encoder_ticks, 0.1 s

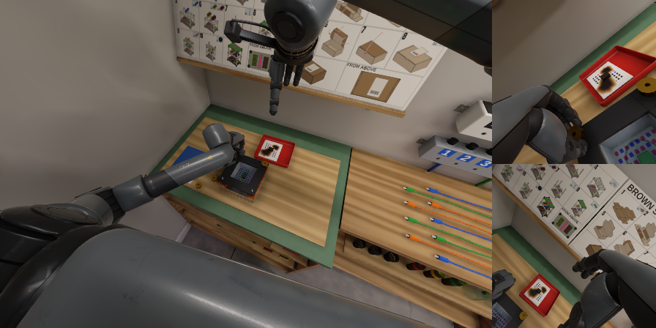R joints 96 44 -62 101 -111 94 -105, 502 48 454, 0 0 -100, 100 0 0, 96, tips 17 -13 122, 29 106 123, 6 107 125, -18 107 121. L joints 14 42 -39 107 17 -61 44, 561 185 102, -1 0 -100, -99 12 1, 18, tips 18 -28 123, 25 -63 124, 6 -63 124, -13 -40 59. Torso joints 769. Base. Head 16 56. Camera 118 18 712, 54 15 -83, 28 -96 0
3136,2546,1346,3193,785,3113,848,96,17,-13,122,29,106,123,6,107,125,-18,107,121,2211,2528,1601,3265,2240,1355,2549,18,18,-28,123,25,-63,124,6,-63,124,-13,-40,59,769,0,0,2048,2230,2685

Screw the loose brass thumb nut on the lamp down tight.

3136,2545,1346,3192,785,3113,847,96,17,-13,122,29,106,124,6,107,125,-18,107,121,2277,2644,1562,3254,2543,1504,2211,3,17,-43,119,24,-56,122,6,-57,121,-13,-41,58,769,0,0,2048,2230,2685
